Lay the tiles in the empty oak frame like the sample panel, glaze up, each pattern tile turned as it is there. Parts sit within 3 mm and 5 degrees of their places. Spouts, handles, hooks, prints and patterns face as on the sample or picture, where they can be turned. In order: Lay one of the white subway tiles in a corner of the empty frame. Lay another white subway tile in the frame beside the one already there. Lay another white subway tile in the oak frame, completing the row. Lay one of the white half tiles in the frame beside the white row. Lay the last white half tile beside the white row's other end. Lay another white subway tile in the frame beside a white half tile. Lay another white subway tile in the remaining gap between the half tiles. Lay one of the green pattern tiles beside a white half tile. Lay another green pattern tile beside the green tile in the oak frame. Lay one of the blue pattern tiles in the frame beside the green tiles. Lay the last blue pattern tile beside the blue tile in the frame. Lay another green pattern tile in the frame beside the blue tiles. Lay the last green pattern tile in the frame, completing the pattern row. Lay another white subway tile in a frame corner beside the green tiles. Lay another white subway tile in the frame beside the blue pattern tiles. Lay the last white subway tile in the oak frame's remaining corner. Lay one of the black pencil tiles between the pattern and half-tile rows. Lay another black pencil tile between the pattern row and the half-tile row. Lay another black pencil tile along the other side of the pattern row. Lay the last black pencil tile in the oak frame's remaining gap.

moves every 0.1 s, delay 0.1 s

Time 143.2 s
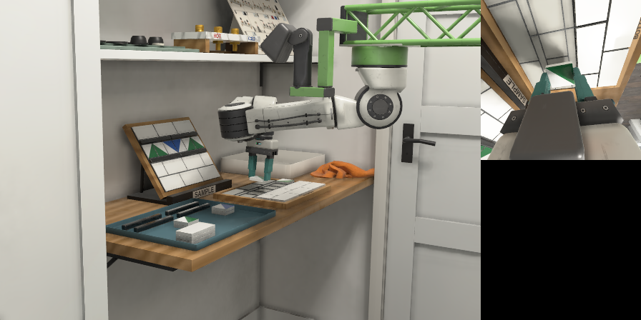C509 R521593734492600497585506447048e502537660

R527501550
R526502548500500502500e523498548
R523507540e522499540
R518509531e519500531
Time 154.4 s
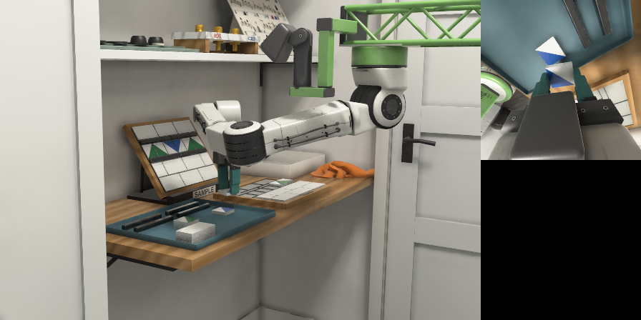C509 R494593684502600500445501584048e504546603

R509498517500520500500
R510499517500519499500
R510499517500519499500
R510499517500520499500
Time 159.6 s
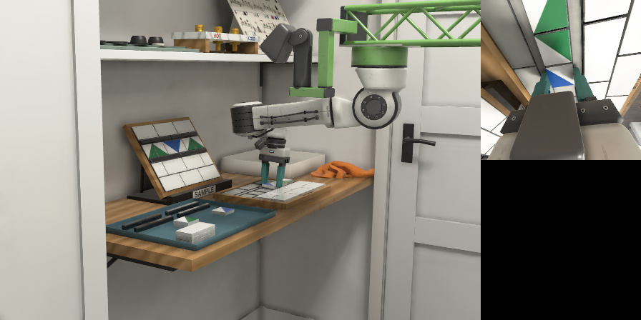C509 R530603750493600498585505447048e507538673

R500502500502500496500
hold
hold
R501501501500500500510
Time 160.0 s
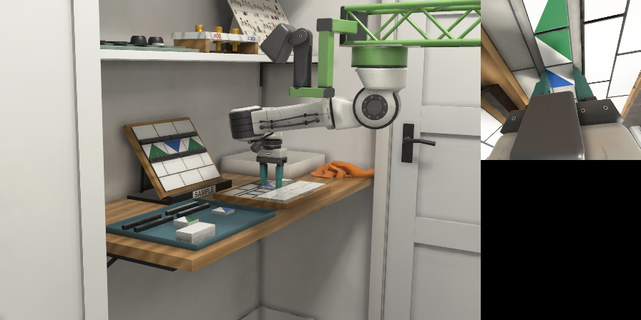C509 R529603750500600500585500447048e507541671

R501501501500500500507
hold
hold
R500500500
hold
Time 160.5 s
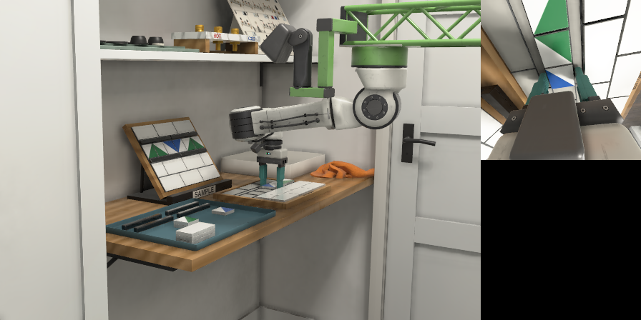C509 R530604751500600500585500447055e507541671

R500498500
R500493500
R499486498500501500508
R495479490500507500500e494486492
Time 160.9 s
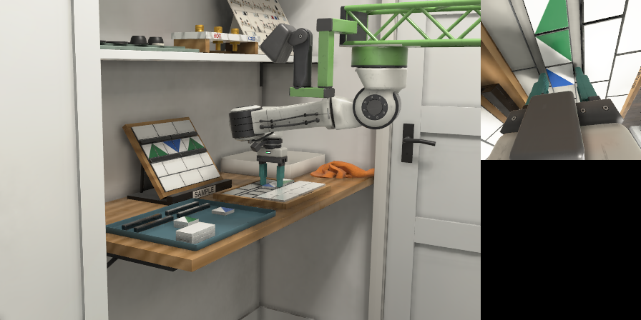C509 R529601750500600500584500446055e507540671

R490477481500514500500e490485482
R486481473500518500500e487487472
R484488468500519500500
R482494465499520500500
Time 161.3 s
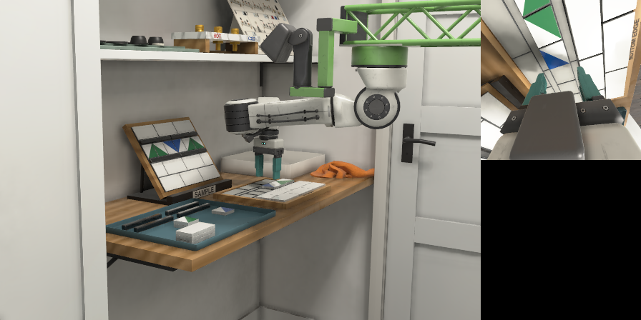C509 R525594742500600501572501431063e503535664

R481496464499520500500
R481499464499520499500
R482500465500520499500e493498462
R482500465500520500500e495497463
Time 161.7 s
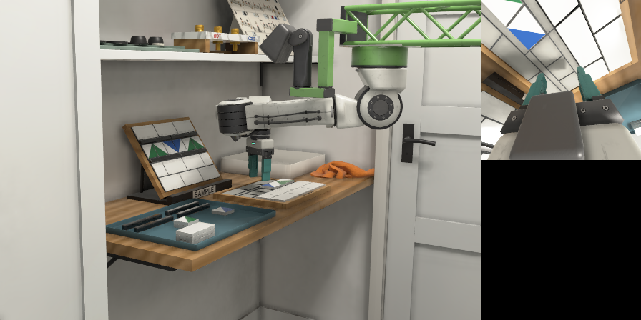C509 R517593727500600500550500413063e499535649

R481499465500520501500e496496461
R481500465500520500500e498497463
R481500465499520500500
R482499465499520500500
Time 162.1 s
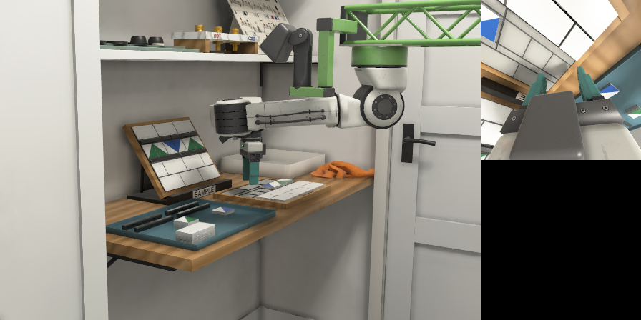C509 R509593713500600500523500403063e497533633

R482500464500520500500e503503461
R481500464500520500500e506511462
R481500465500520500500e507510465
R482500465500520500500e508504466
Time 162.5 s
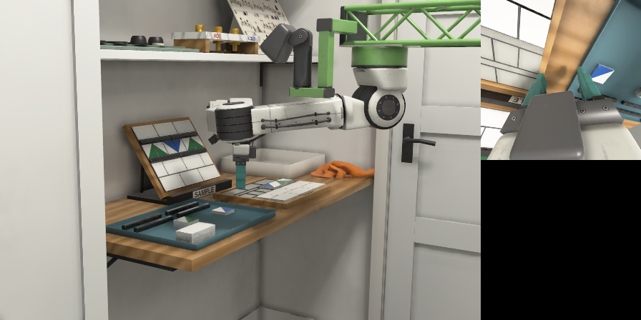C509 R502593698500600500494500400063e498535617

R482501465500520500500
R481502465500520500500
R482505466499520500500e511507469
R484510469499519500500
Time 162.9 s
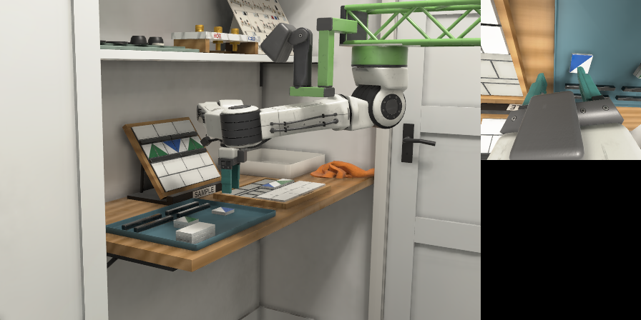C509 R494594684500600501466500406063e502536603

R487514475500517500500
R492514485500511500500
R497512494500505500500
R499507499
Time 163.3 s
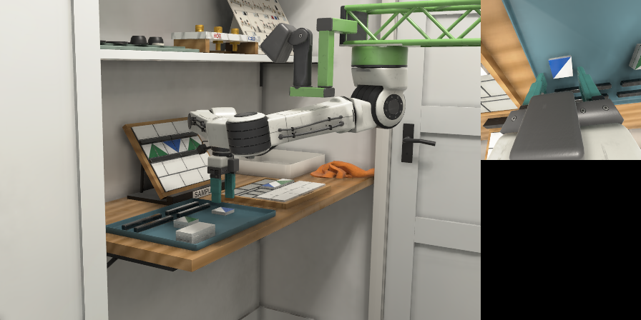C509 R489599675500600500447500415063e506540594

hold
R500500500
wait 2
R501505500
R501510500
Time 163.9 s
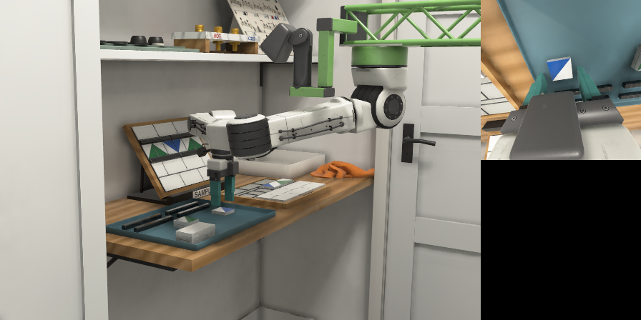C509 R489600675500600500447500415063e506541594

R500513500
R500512500
R500509500
R500505500
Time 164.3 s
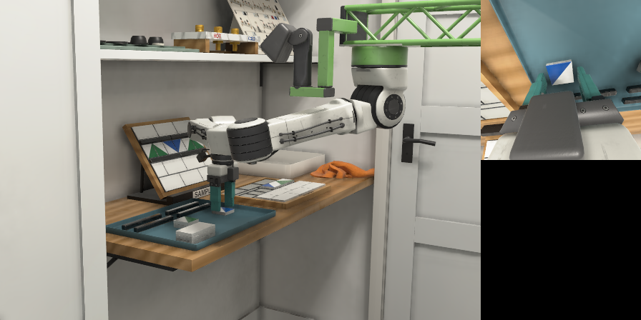C509 R489605675500600500447500415063e507544594

R500502499
hold
hold
R500499501500500500460
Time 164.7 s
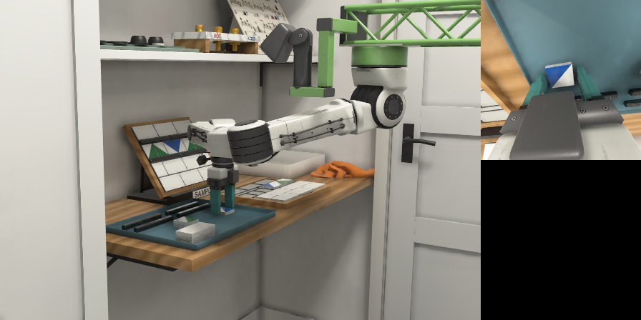C509 R489606675500600500447500415063e507544594

R500499501500500500460
R500500500500500500460
hold
R501500500500500500460
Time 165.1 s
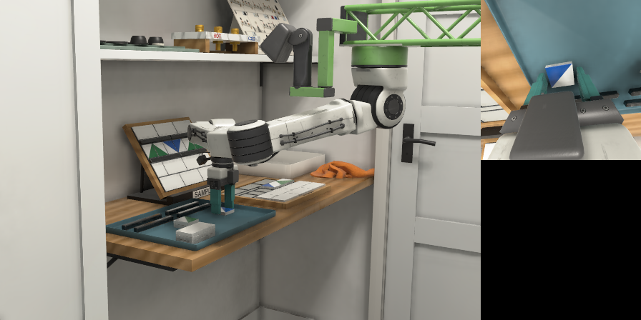C509 R489606675500600500447500415056e507544594

R501499500500500500460
R500499500500500500490
R500499500500500500490
R500499500500500500490
R500493500
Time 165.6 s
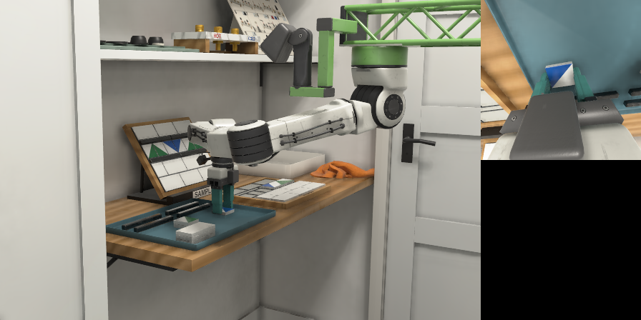C509 R489606675500600500447500415048e507544594

R500486501500499500500
R503478505500494500500
R507474512501487500500e494487508
R510476519501482501500
